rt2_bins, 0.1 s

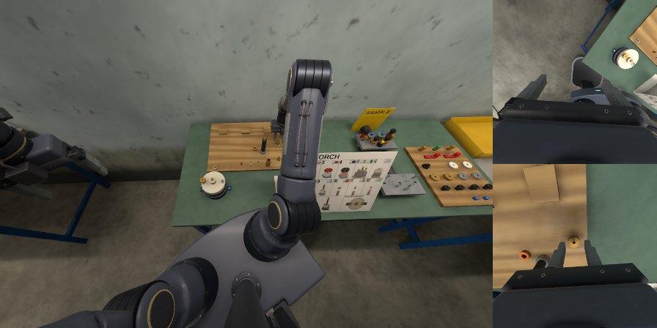R 435 -496 64, 1 0 -100, -49 -87 0, 37. L 384 225 409, 0 0 -100, 0 -100 0, 110. Base. Head -32 59. Camera 31 -37 765, 44 -27 -86, -52 -85 0

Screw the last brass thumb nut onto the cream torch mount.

0 128 128 127 128 128 128 170 128 128 128 128 128 128 0 128 128 128 128 128
